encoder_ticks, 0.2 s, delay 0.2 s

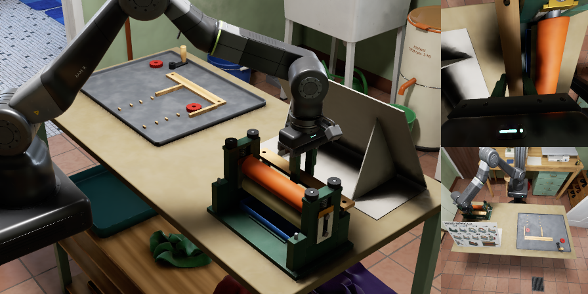R joints 36 54 56 0 70 52, 536 -434 121, 0 0 -100, -100 -3 0, 33. Torso joints 499. Base. Camera -288 -1275 890, 50 70 -51, 81 -59 -1
2463,2658,2687,2045,2845,2640,33,499,0,0,2048

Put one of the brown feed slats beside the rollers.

2462,2662,2692,2044,2837,2641,1,499,0,0,2048
